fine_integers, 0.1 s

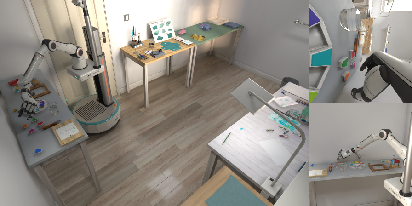R 831 412 87, 77 29 -57, -33 94 2, 49, tips 21 18 176, 21 114 178, 9 62 105, -14 57 94, -31 56 84. Base. Camera 1028 1972 1196, -58 -51 -64, -66 75 0
83090,41229,8730,-3517,21531,2191,4880,2098,1796,17645,2113,11431,17824,889,6181,10519,-1383,5705,9372,-3053,5573,8439,0,0,0

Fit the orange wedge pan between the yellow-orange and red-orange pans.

85089,42968,7972,-2103,21680,1434,4933,2107,1786,17644,2116,11445,17826,890,6182,10528,-1393,5719,9316,-3026,5578,8451,9,13,2
